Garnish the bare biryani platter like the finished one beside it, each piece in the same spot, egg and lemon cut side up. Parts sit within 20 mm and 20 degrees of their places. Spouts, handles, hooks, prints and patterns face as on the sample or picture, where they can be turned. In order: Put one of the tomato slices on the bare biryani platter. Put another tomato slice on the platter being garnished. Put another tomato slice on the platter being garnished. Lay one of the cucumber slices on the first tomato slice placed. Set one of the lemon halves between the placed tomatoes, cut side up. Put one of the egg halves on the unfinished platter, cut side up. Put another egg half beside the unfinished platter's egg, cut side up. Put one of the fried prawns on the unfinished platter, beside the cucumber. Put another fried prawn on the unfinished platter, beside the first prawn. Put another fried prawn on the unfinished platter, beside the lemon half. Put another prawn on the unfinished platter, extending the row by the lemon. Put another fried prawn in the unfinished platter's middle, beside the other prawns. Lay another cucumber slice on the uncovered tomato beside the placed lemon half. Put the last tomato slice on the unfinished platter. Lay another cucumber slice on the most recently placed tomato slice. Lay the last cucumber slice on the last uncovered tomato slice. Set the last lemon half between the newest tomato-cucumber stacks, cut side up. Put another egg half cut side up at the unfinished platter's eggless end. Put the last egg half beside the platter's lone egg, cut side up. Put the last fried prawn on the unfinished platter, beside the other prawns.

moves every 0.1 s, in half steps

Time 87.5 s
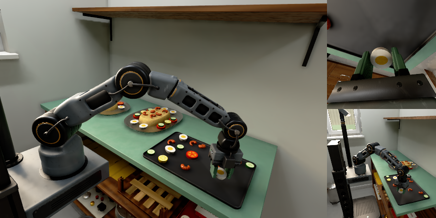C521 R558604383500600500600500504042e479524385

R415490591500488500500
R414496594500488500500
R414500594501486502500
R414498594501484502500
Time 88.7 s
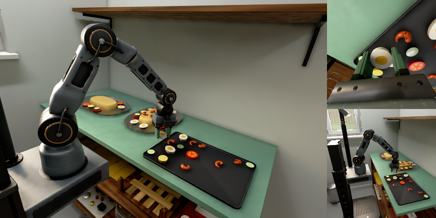C521 R507603437500600500593500537042e448501406

R416500593500480500500
R416498593501480502500
R416500593501480502500
R416500593501480502500
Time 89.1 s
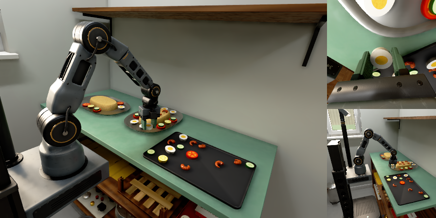C521 R487603458500600499586500551042e441500412

R417500595502480499500
R417500595502480499500
R415500596501482502500
R416500593501482502500
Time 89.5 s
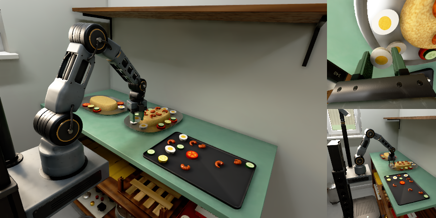C521 R471603475501600500579500561042e435501419

R415500596501482502500
R415500596500484500500
R415500596500484500500
R416502593501484502500
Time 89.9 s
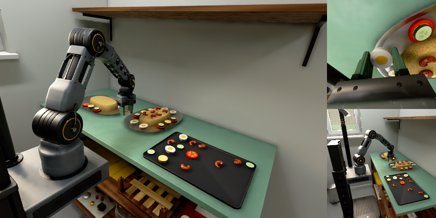C521 R451603496501600499570500572042e430506430

R416500593501486502500
R416500593503488501500
R421500589502490499500
R429502578500490500500
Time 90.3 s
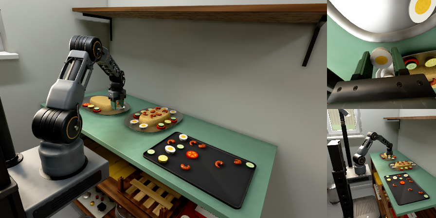C521 R436603512500600500564500577042e424513440

R446502561
R464500542501496502500
R483498521
R495500509
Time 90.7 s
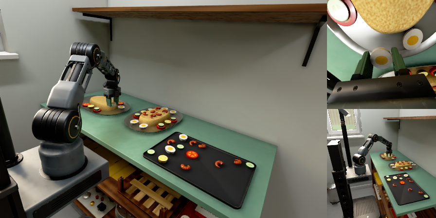C521 R425603524500600499560500580042e421519447

hold
R500500500
R500502500
R499516498
R500532496
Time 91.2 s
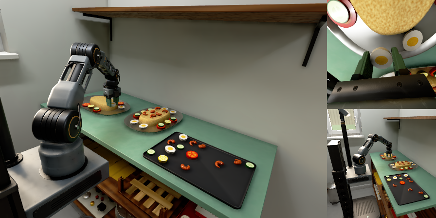C521 R425604524500600500560500580042e421519447

R500544496
R501544497
R500534500
R500524500
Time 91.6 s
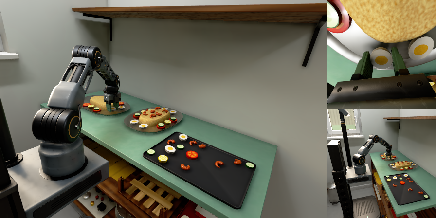C521 R425613523500600500560500580042e421522449

R500512500
R500506500500500500511
hold
hold
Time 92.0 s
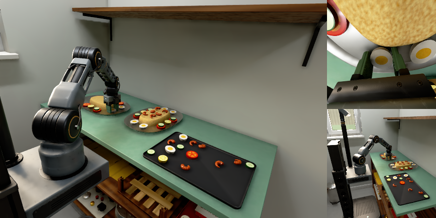C521 R425615523500600500560500580046e421523450

hold
hold
hold
R502482499
R506464493
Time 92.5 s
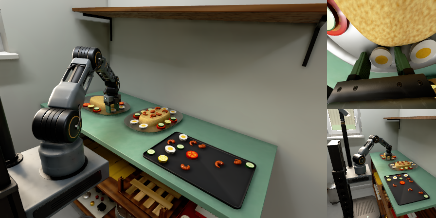C521 R425614523500600500560500580053e421522450

R523452473502506499500
R543452449500512500493
R562462427500516500500
R574476414500520500500
